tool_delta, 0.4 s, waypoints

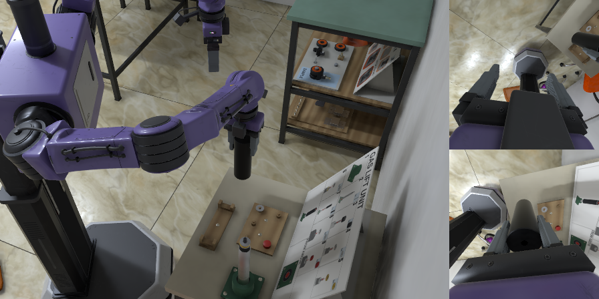R 43 902 858, 0 100 0, 92 0 -38, 50. L -39 756 1072, 0 100 0, 6 0 -100, 94. Base. Camera 1106, -1 73 69, 100 1 0

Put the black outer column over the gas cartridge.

R384547393501500500490 L500500500500500500500 B500500500
